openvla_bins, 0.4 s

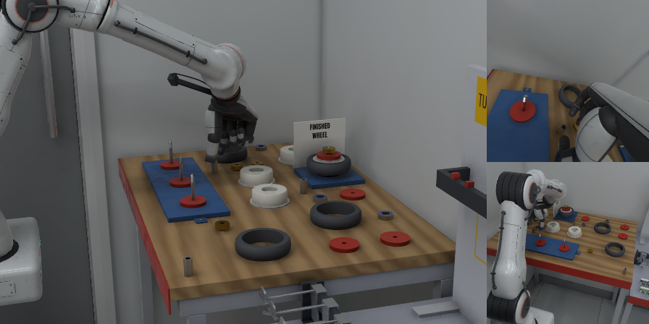R -64 -7 1879, -14 93 33, 26 -29 92, 29, tips 23 32 156, 23 102 158, 9 62 105, -14 57 94, -31 56 84. Base. Camera 590, -2 -95 -30

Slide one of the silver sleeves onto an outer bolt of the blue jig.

125 134 130 128 128 128 31 130 137 127 130 119 127 128 128 128 128 128 128 128 128 128 128 128 128
